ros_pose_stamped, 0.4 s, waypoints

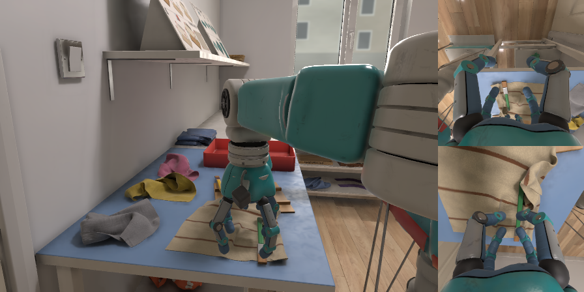R 438 15 78, 0 0 -100, -78 63 0, 29, tips 0 -21 123, 21 0 123, 0 21 123, -21 0 123. L 432 228 112, 0 0 -100, 71 70 0, 69, tips 0 42 123, 41 0 123, 0 -41 123, -41 0 123. Base. Camera 398 663 371, 17 -95 -24, -98 -18 0
right_pose: {position: {x: 0.4377, y: 0.0152, z: 0.0785}, orientation: {x: -0.432, y: 0.902, z: 0.000, w: 0.002}}
right_gripper: {position: 0.0287}
right_thumb: {thumb_x: 0.0000, thumb_y: -0.0207, thumb_z: 0.1229}
right_index: {index_x: 0.0206, index_y: 0.0000, index_z: 0.1234}
right_middle: {middle_x: 0.0000, middle_y: 0.0214, middle_z: 0.1230}
right_ring: {ring_x: -0.0211, ring_y: 0.0000, ring_z: 0.1229}
left_pose: {position: {x: 0.4320, y: 0.2282, z: 0.1115}, orientation: {x: -0.384, y: -0.923, z: -0.001, w: 0.002}}
left_gripper: {position: 0.0694}
left_thumb: {thumb_x: 0.0000, thumb_y: 0.0416, thumb_z: 0.1230}
left_index: {index_x: 0.0413, index_y: 0.0000, index_z: 0.1228}
left_middle: {middle_x: 0.0000, middle_y: -0.0412, middle_z: 0.1227}
left_ring: {ring_x: -0.0413, ring_y: 0.0000, ring_z: 0.1230}
base: {forward: 0.0000, left: 0.0000, turn_left: 0.000}

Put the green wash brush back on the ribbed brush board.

right_pose: {position: {x: 0.4161, y: 0.0491, z: 0.0316}, orientation: {x: -0.418, y: 0.908, z: 0.004, w: 0.002}}
right_gripper: {position: 0.0279}
right_thumb: {thumb_x: 0.0000, thumb_y: -0.0202, thumb_z: 0.1229}
right_index: {index_x: 0.0207, index_y: 0.0000, index_z: 0.1231}
right_middle: {middle_x: 0.0000, middle_y: 0.0215, middle_z: 0.1230}
right_ring: {ring_x: -0.0207, ring_y: 0.0000, ring_z: 0.1229}
left_pose: {position: {x: 0.4320, y: 0.2282, z: 0.1118}, orientation: {x: -0.385, y: -0.923, z: -0.001, w: 0.002}}
left_thumb: {thumb_x: 0.0000, thumb_y: 0.0419, thumb_z: 0.1230}
left_index: {index_x: 0.0416, index_y: 0.0000, index_z: 0.1229}
left_middle: {middle_x: 0.0000, middle_y: -0.0416, middle_z: 0.1228}
left_ring: {ring_x: -0.0418, ring_y: 0.0000, ring_z: 0.1230}
base: {forward: -0.0002, left: 0.0000, turn_left: 0.000}
